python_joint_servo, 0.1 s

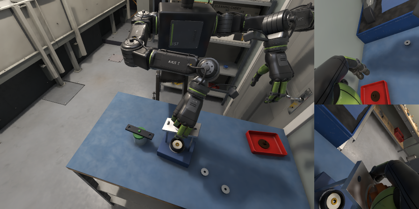R joints 90 7 -83 69 47 -101 73, 607 -55 179, -6 -22 -97, 93 -36 2, 41, tips 17 17 124, 23 72 124, 6 74 125, -10 43 56, -22 42 51. L joints 120 54 -101 112 76 -83 69, 500 236 273, -1 0 -100, -98 -20 0, 74, tips 15 -2 124, 24 -91 126, 7 -91 126, -10 -40 66, -21 -39 59. Torso joints 458. Base. Camera 908 -154 639, -67 2 -74, 0 100 2
right.servo_j([1.577, 0.122, -1.457, 1.209, 0.828, -1.754, 1.269])
right.gripper.move(0.041)
right.move_thumb(0.017, 0.017, 0.124)
right.move_index(0.023, 0.072, 0.124)
right.move_middle(0.006, 0.074, 0.125)
right.move_ring(-0.010, 0.043, 0.056)
right.move_little(-0.022, 0.042, 0.051)
left.servo_j([2.086, 0.937, -1.757, 1.950, 1.334, -1.444, 1.212])
left.gripper.move(0.074)
left.move_thumb(0.015, -0.002, 0.124)
left.move_index(0.024, -0.091, 0.126)
left.move_middle(0.007, -0.091, 0.126)
left.move_ring(-0.010, -0.040, 0.066)
left.move_little(-0.021, -0.039, 0.059)
torso.move(0.458)
base.move(0.000, 0.000, 0.000)

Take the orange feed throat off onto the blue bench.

right.servo_j([1.585, 0.114, -1.458, 1.199, 0.825, -1.759, 1.265])
right.gripper.move(0.027)
right.move_thumb(0.021, 0.041, 0.119)
right.move_index(0.023, 0.064, 0.123)
right.move_middle(0.005, 0.062, 0.121)
right.move_little(-0.021, 0.041, 0.051)
left.servo_j([2.085, 0.938, -1.757, 1.951, 1.334, -1.443, 1.212])
left.move_middle(0.007, -0.092, 0.125)
base.move(0.000, 0.000, 0.001)
